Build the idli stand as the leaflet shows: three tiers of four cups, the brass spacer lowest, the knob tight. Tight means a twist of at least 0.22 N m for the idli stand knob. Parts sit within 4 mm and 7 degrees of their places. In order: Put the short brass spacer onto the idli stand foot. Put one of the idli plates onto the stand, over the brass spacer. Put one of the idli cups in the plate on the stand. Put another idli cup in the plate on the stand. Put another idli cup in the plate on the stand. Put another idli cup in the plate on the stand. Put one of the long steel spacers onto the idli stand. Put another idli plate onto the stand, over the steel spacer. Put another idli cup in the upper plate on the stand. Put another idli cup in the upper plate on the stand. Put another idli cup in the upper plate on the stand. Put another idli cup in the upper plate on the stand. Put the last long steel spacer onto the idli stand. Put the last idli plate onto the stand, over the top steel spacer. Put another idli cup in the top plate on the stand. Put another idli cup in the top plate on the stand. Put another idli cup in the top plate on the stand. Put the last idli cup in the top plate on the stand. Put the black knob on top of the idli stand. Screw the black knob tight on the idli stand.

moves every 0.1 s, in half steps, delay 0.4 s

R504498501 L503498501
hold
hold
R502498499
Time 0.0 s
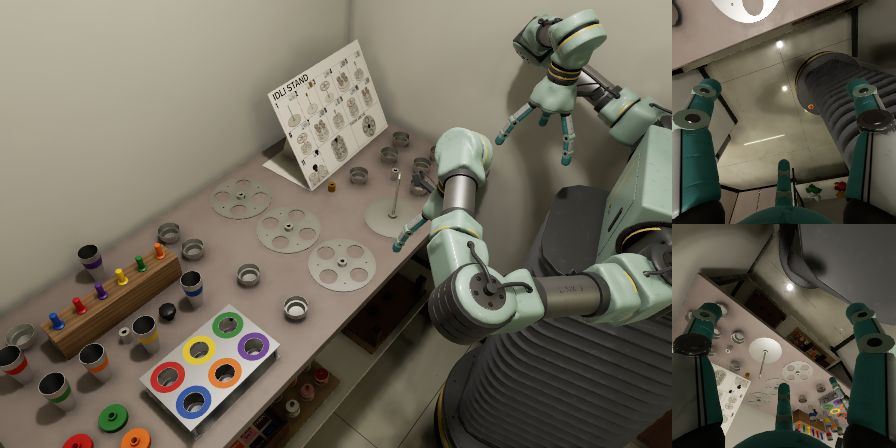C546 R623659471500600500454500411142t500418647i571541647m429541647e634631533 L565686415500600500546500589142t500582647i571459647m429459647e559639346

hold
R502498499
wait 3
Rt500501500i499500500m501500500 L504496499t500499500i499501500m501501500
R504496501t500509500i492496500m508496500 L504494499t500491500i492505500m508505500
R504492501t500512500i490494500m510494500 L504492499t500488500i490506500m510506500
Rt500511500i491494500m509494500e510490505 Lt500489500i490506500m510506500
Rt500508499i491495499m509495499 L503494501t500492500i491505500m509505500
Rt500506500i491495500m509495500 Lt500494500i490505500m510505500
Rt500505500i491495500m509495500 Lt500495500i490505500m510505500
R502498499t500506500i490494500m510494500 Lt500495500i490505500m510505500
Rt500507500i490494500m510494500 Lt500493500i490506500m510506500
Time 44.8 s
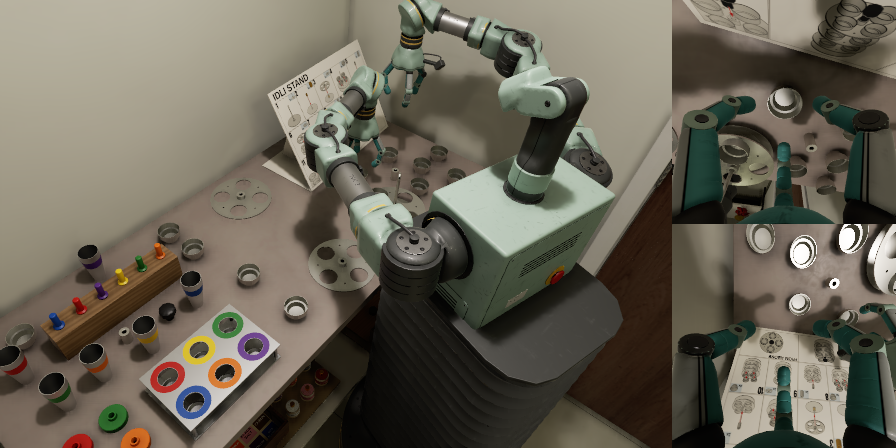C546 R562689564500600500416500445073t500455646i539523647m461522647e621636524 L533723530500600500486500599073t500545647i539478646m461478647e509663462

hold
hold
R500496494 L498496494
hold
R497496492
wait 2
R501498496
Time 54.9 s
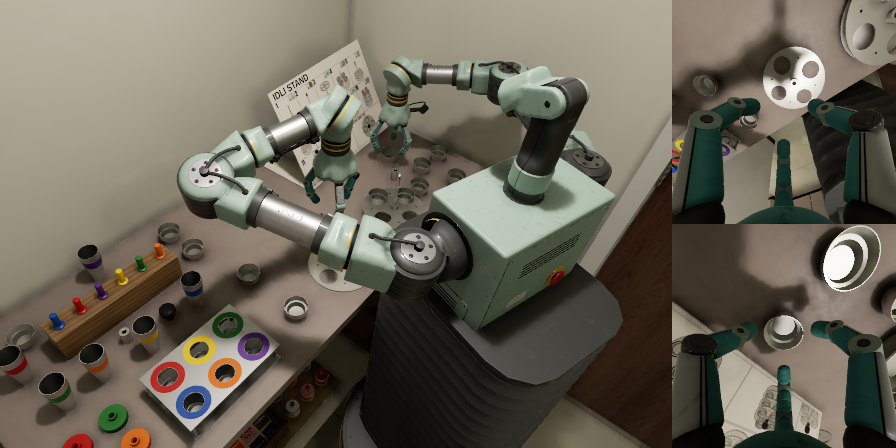C546 R557731555500600500470500404066t500460646i536521647m464521647e621659527 L512689449501600500573500568062t500539646i534481646m466480647e458643406

R501498497t500505500i495497500m505498500
Rt500505500i495497500m505498500
Rt500505500i495497500m505498500
Rt500501499i498499499m501499499
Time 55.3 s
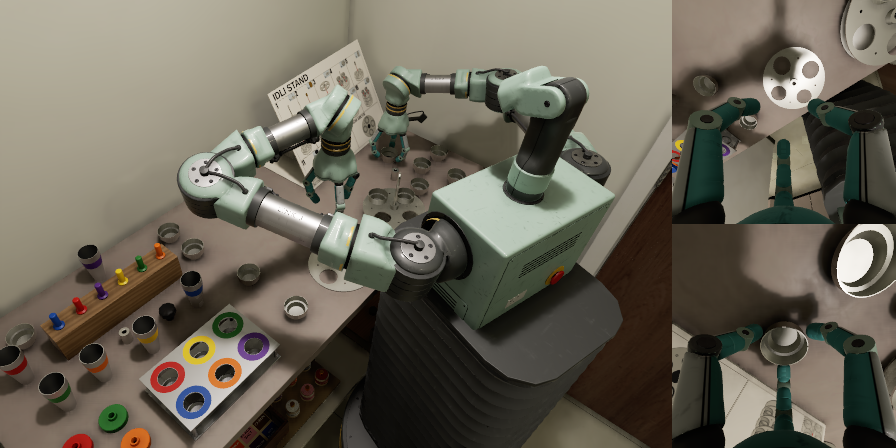C546 R557735555500600500471500404055t500465646i531518647m468518647e621662527 L512689449501600500573500568062t500539646i534481646m466480647e458643406

R501494497t500504499i493496498m505497498
R501482497t500507498i489493496m510494497
R501466496t500508498m510494497
R502440487
R503418473501498502500m509495497
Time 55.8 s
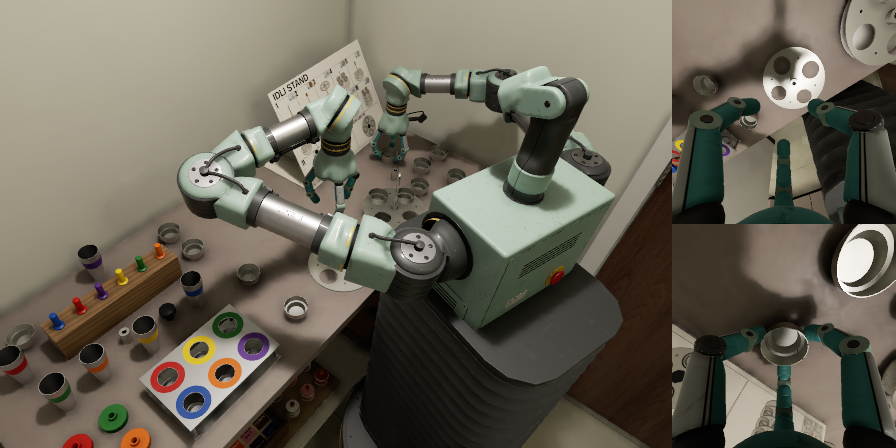C546 R557735555500600500471500404049t500468646i529517647m471516647e621662527 L512689449501600500573500568062t500539646i534481646m466480647e458643406

R503400450
R505394430501498504500
R506390415
R510390409
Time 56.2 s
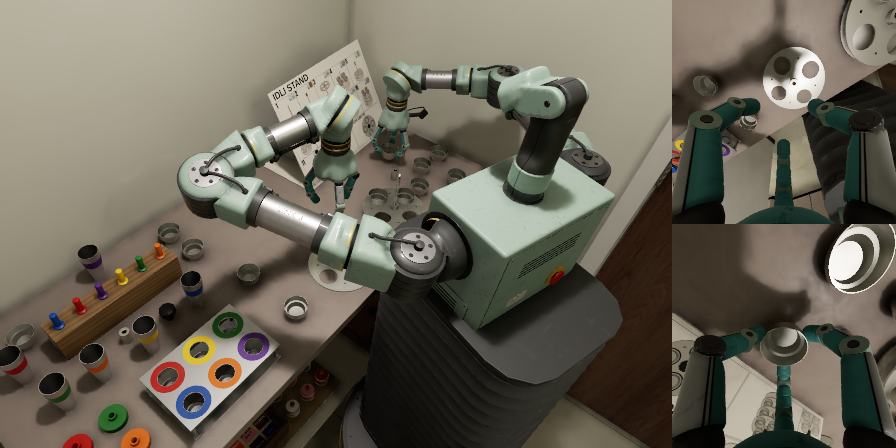C546 R557728554500600500471500404048t500468647i528516647m472516646e622657527 L512689449501600500573500568062t500539646i534481646m466480647e458643406

R512388409501500502500
R514388410
R513394417499500504500
R511402424
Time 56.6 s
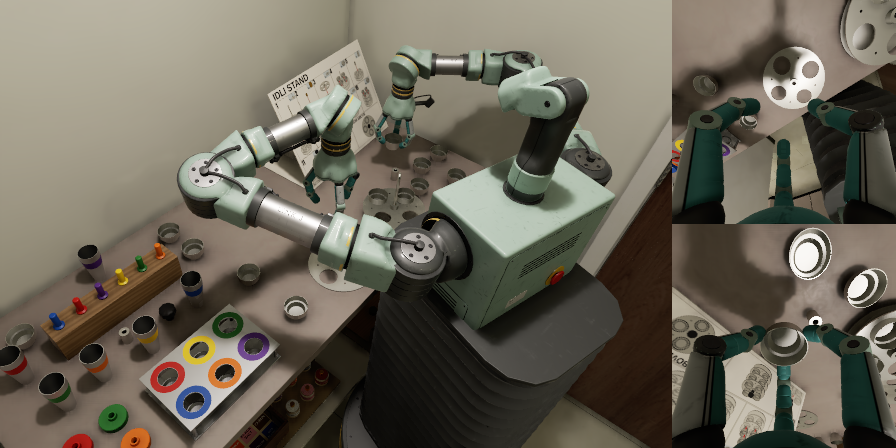C546 R558711542498600501472501404048t500468647i528516647m472516646e628647527 L512689449501600500573500568062t500539646i534481646m466480647e458643406

R510420439
R508440452501498502500
R504462471
hold
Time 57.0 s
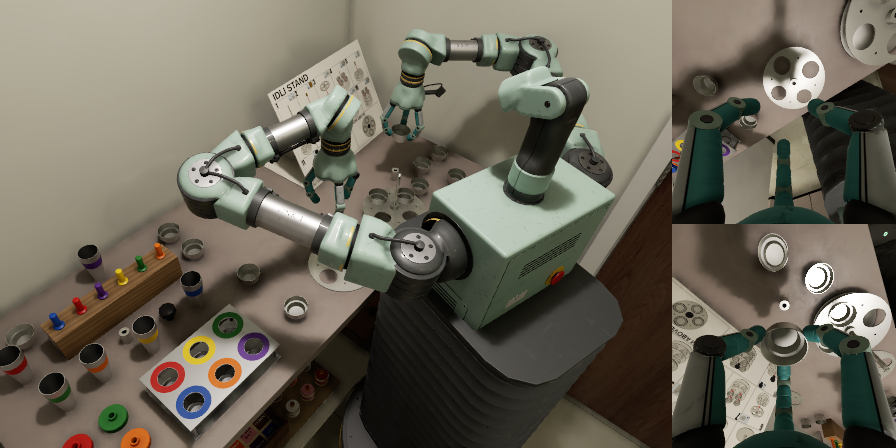C546 R559694529496600502472501404048t500468647i528516647m472516646e632638526 L512689449501600500573500568062t500539646i534481646m466480647e458643406

hold
hold
hold
B499503498
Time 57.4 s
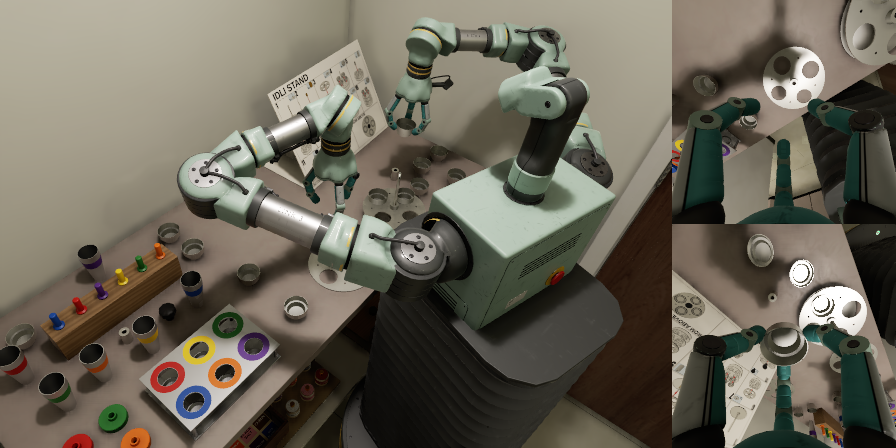C546 R560686523495600502472501404048t500468647i528516647m472516646e633633525 L512689449501600500573500568062t500539646i534481646m466480647e458643406

B494510491
Ri491493496 B488521482
B482532472
B477541464
B473549458
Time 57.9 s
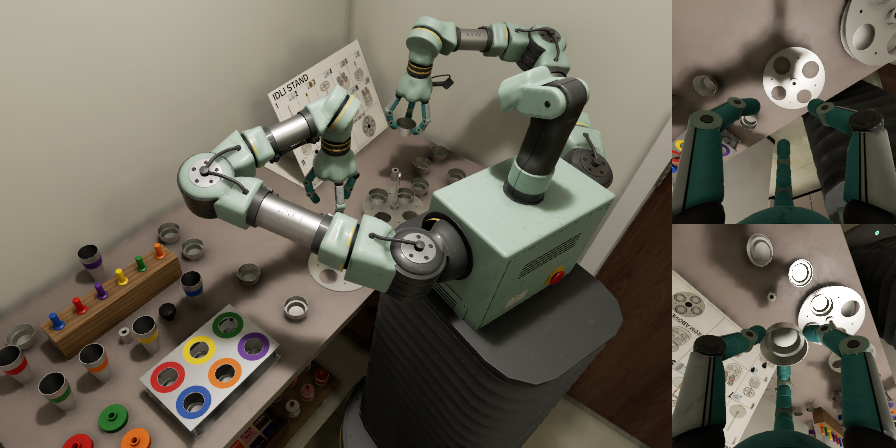C546 R560687523495600502472500404048t500468647i528516647m472516646e634633522 L512689449500600500573500568062t500539646i534481646m466480647e457643406

B471554454
B470557451
B470557451
B471555452
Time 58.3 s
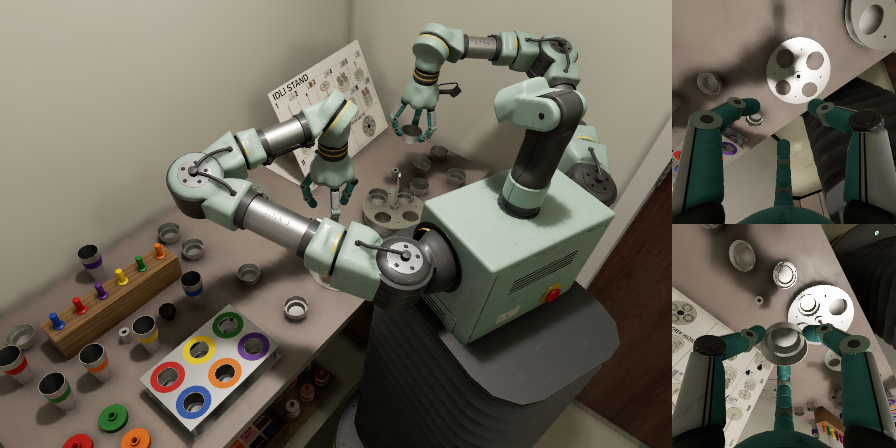C546 R564686510495600502464501407048t500468647i528516646m472516646e636633501 L509689441500600500579500561062t500539646i534481646m466480647e449643402

B473551456
B476544462
B481535470
B486525478
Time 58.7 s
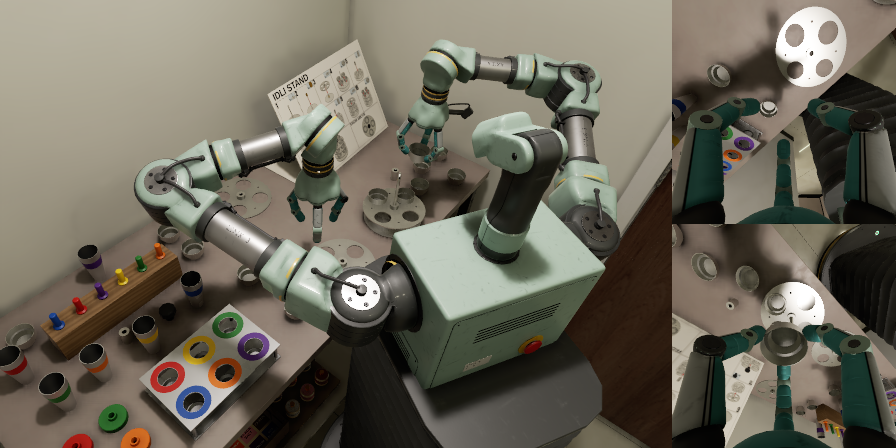C546 R566686490496600503450501413048t500468647i528516646m473516646e637633471 L501689429501600500587500549062t500539646i534481646m466480647e437643401

B492514488
hold
hold
hold
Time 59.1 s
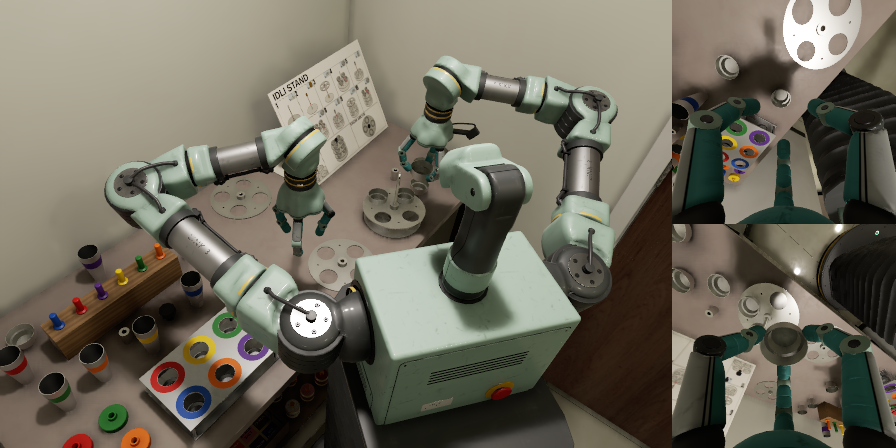C546 R565686474496600504442501419048t500468647i528516646m473516646e635633451 L494689421501600500592499540062t500539646i534481646m466480647e429643400

hold
hold
R497494492
hold
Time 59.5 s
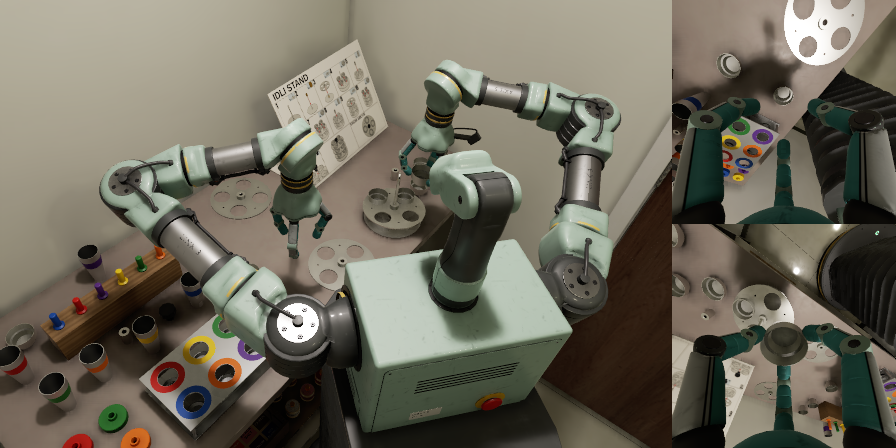C546 R566687474496600503440500420048t500468647i528516646m473516646e635633449 L495690422500600499592500539062t500539646i534481646m466480647e429643400

Rt500509497i491493497m508495497
hold
hold
hold
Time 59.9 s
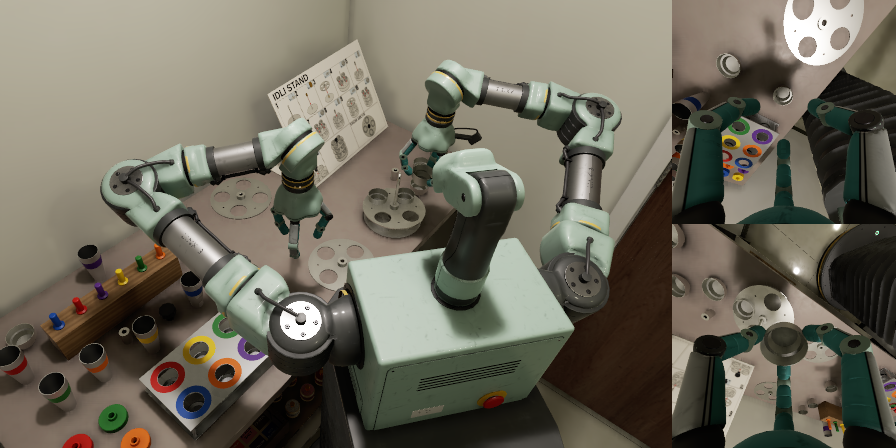C546 R565686473496600504441501420048t500468647i528516646m473516646e634633449 L494689421501600500592500539062t500539646i534481646m466480647e429643400

hold
R500510500 L480500492500492500500t500504500i503498500m497499500
R502528506 L458504490501486502500t500506500i505497500m495497500
R503554514 L424508483503480501500
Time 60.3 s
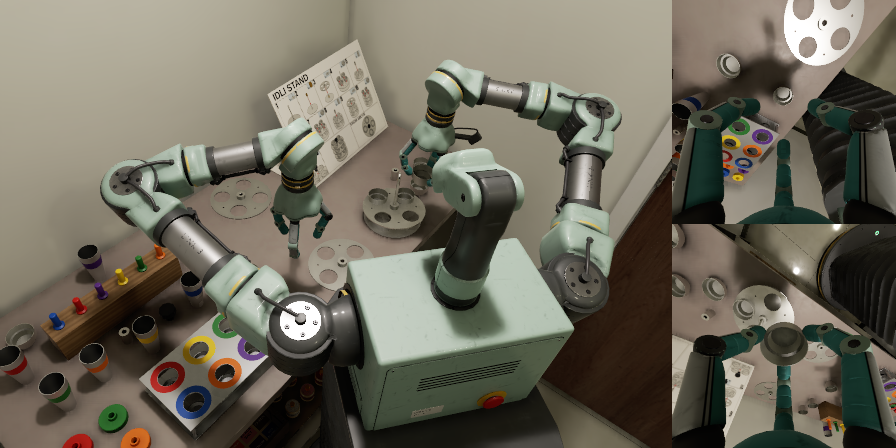C546 R565686473496600504440501420047t500468646i528516646m473516646e635633449 L494689421500600500592500539062t500539646i534481646m466480647e429643400

R504576522 L399512479503478501500
R501598527 L377512472503476501500
R500610530 L366514469501476502500m499500500
R499614528 L361512467501476502500
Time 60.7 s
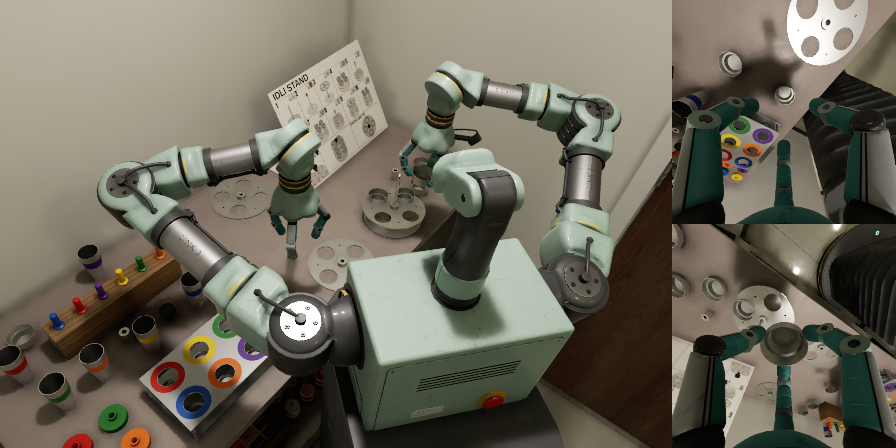C546 R566689474496600504441500420047t500468646i528516646m473516646e635636450 L491690420500600500590500543069t500543646i537479646m464479647e425643395

R502606523 L358510466501476502500
R504588516 L360510465501476504500
R503566508 L359510463501478504500
R503540503 L361510461501478504500
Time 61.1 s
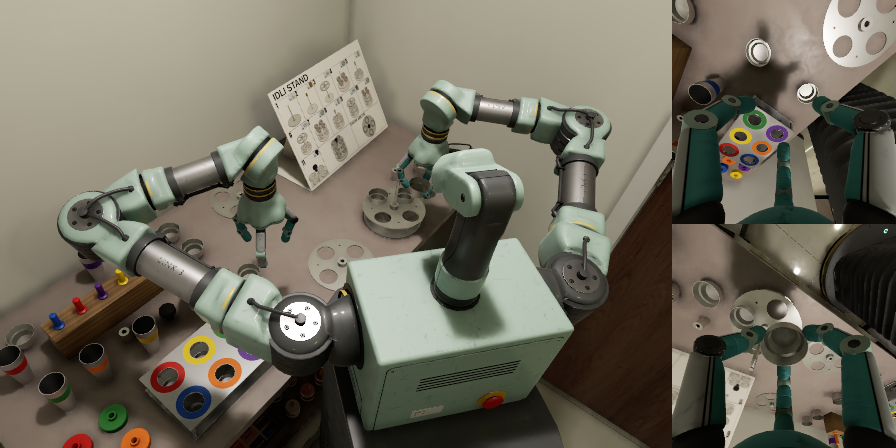C546 R566704479496600503441500420047t500468646i528516646m473516646e634646452 L471692416500600501584500554073t500545646i539478646m462477647e413646374

L359508461501478504500
L361510461501476504500
L361510461501476504500
L362512458501476504500
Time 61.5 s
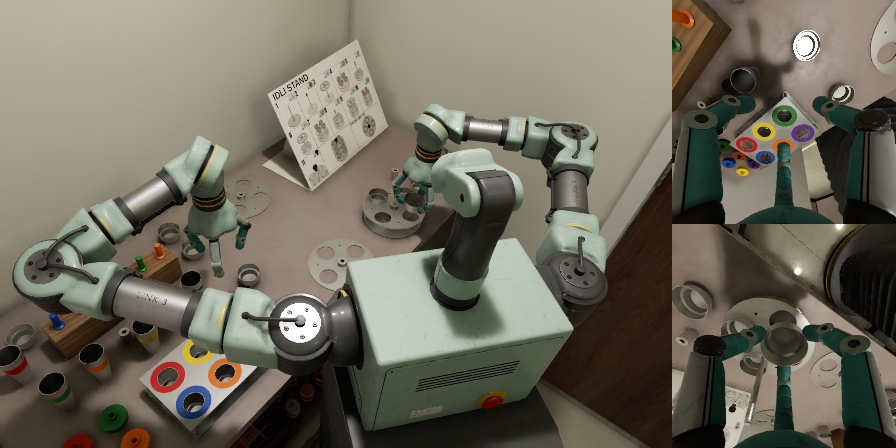C546 R566719481496600503441500420047t500468646i528516646m473516646e633654453 L449694411499600501577500564073t500545646i539478646m461478647e408650352

L362512458501476504500
Ri491494497m507494498 L362514458501476504500
L360514459499478504500
L361514461499478504500
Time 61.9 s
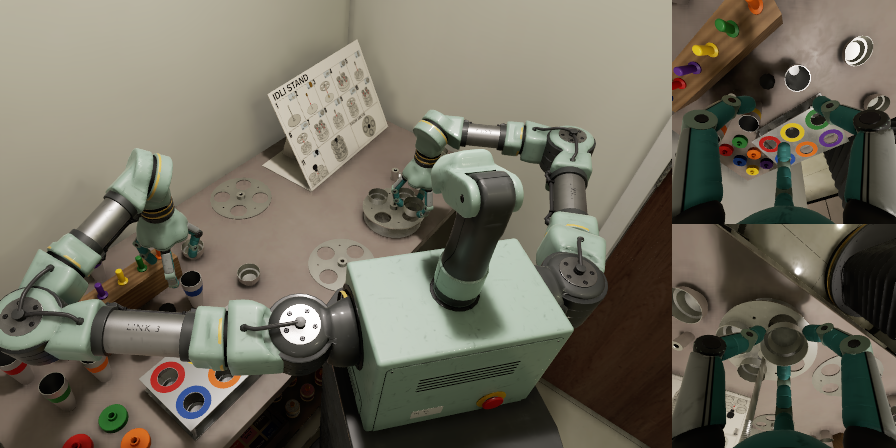C546 R566720481496600504441501420047t500468646i528516646m473516646e633654453 L426696405498600502568500574073t500545646i539478646m461478647e408654337

L361516463499478504500
L362518465501476504500
L361520467501476504500
L361522467501476504500
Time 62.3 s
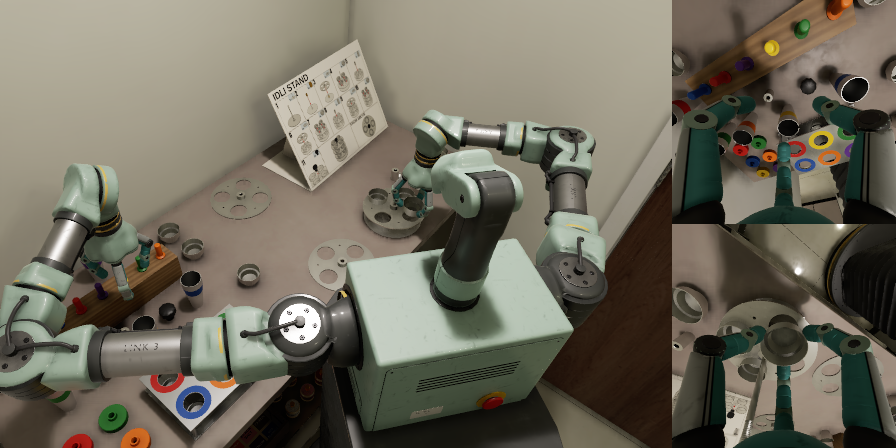C546 R566720481496600504441501420048t500469646i528516646m472515646e633654453 L403699399496600502558501582073t500545646i539478646m461478647e409656329

L362526471499476504500
L365536474499476504500
L371548478499478504500
L387566481499478504500
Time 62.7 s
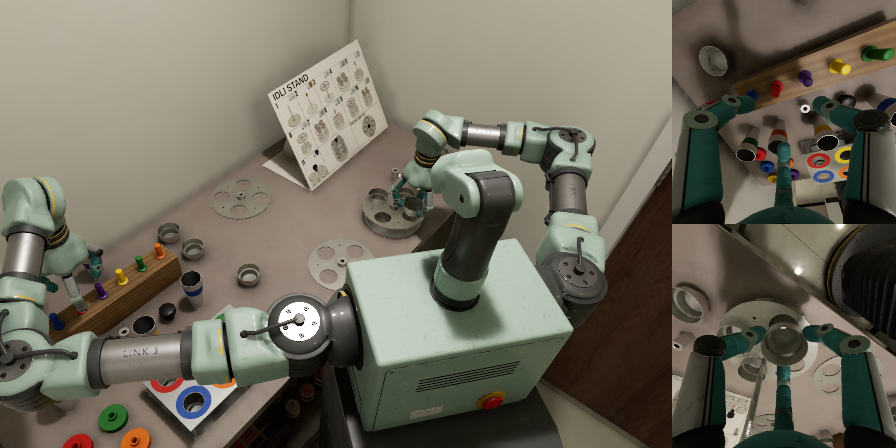C546 R566720482496600504441501420048t500469646i528516646m472515646e633654453 L380703394495600501547501589073t500545646i539478646m461478647e409657328

L409578484499476504500
Re496502499 L441580489501476504500e498508554
L466570495502478506500
L486544497501484504500
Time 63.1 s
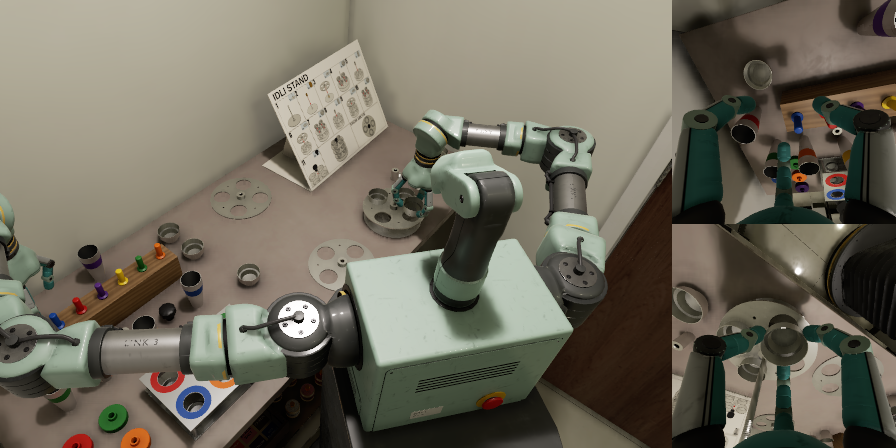C546 R566720482496600504441501420048t500469646i528516646m472515646e633654453 L359709389494600500535502594073t500545646i539478646m461478647e408657337

hold
R501498497 L502506499
hold
Ri491493497m508495497
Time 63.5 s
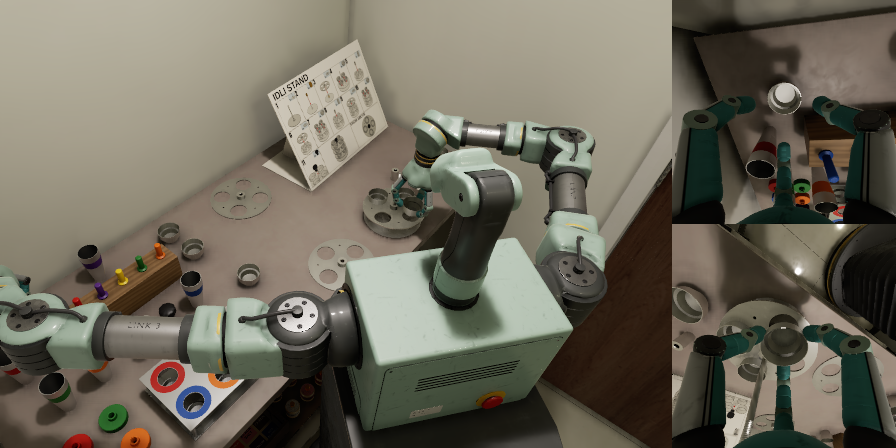C546 R566720482496600504441501420048t500469646i528516646m472515646e634654453 L348722388492600499523502597073t500545646i539478646m461478647e407658343

hold
hold
hold
R504498499 L506494498
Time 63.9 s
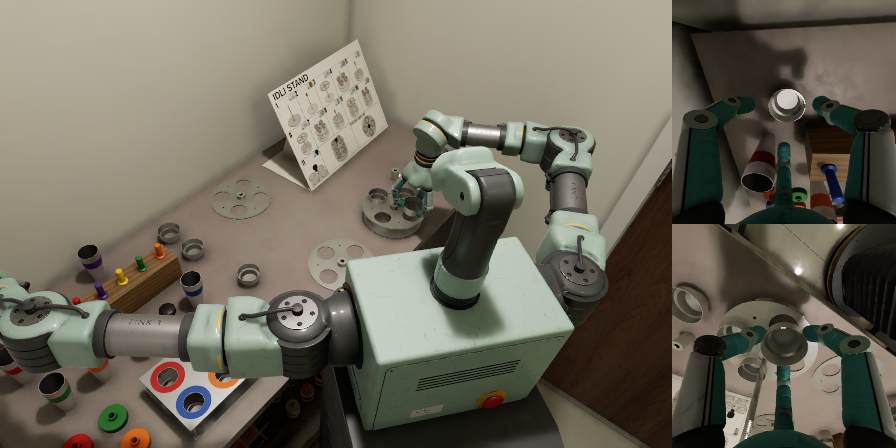C546 R565720482496600504441501420048t500469646i528516646m472515646e633654453 L348724388492600499520502598073t500545646i539478646m461478647e407658343

hold
hold
R504498499 L504494499
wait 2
R502516499
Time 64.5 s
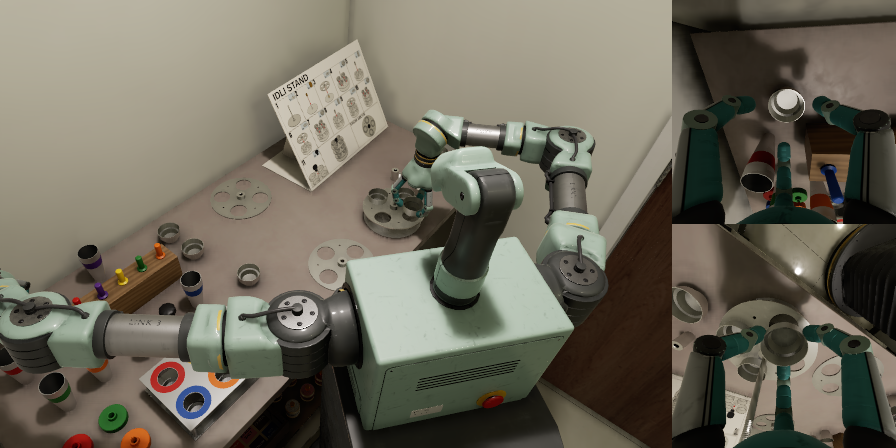C546 R566720482496600504441501420048t500469646i528516646m472515646e633654453 L348724388492600499520502598073t500545646i539478646m461478647e407658343

R502534499498502501500 L504496499
R502542499
R502538499
R502526499500500500500
R503516497
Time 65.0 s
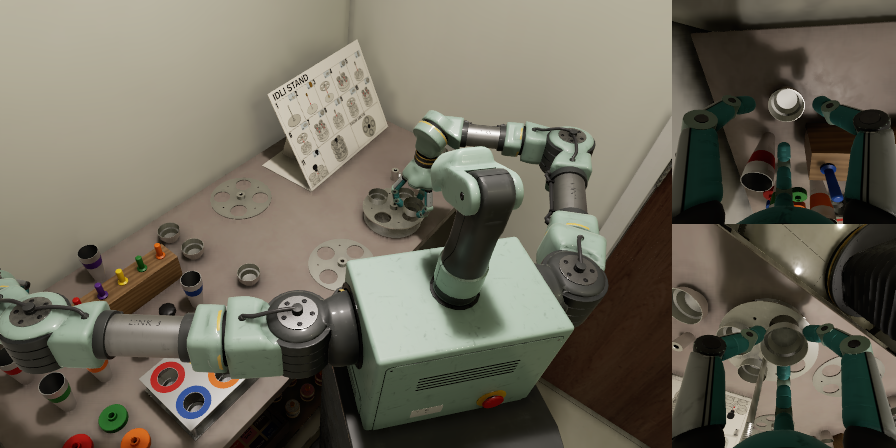C546 R566723482496600503440500420048t500469646i528516646m472515646e633656453 L348723388492600499520502598073t500545646i539478646m461478647e407658343

hold
R503502497
hold
Ri492492497m508496498
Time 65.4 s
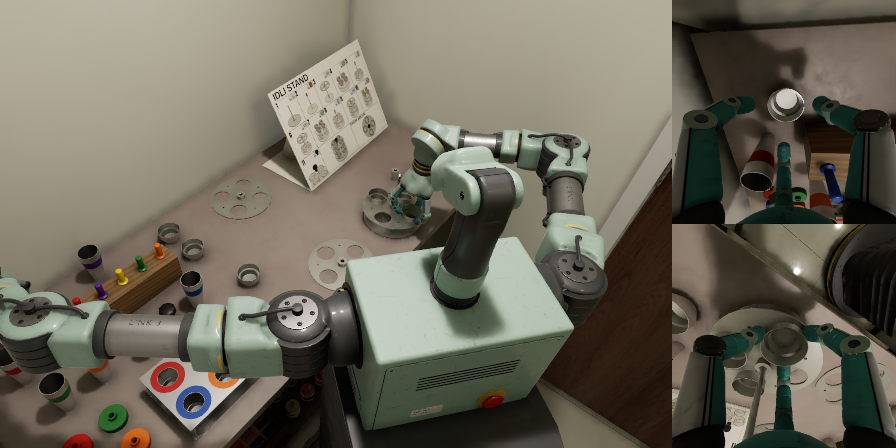C546 R566728482496600503440500420048t500469646i528516646m472515646e633659453 L348724388492600499520502598073t500545646i539478646m461478647e407658343

R502498499
hold
Rt500504499i495496499m504498499 L502516499t500495500i496502500m504503500
Rt500501500i499500500m500499500 L500550500501500502500
